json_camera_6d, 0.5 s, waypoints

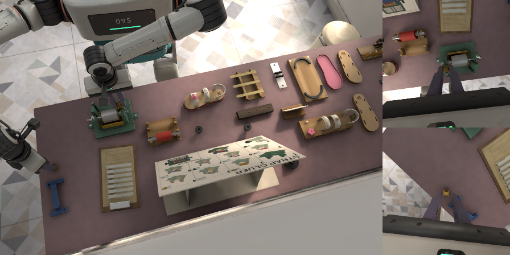R -489 124 928, -3 34 94, 81 56 -17, 32. L -247 -82 937, -4 34 94, -97 22 -12, 18. Base. Camera 999, 4 -33 -94
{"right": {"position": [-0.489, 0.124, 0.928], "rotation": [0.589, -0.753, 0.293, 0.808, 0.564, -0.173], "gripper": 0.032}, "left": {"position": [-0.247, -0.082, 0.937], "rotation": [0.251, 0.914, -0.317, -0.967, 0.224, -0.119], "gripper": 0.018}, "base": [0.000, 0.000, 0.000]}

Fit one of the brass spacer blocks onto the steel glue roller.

{"right": {"position": [-0.490, 0.132, 0.952], "rotation": [0.574, -0.763, 0.297, 0.818, 0.550, -0.168], "gripper": 0.032}, "left": {"position": [-0.247, -0.077, 0.955], "rotation": [0.259, 0.912, -0.316, -0.965, 0.232, -0.122], "gripper": 0.012}, "base": [0.000, 0.000, 0.000]}
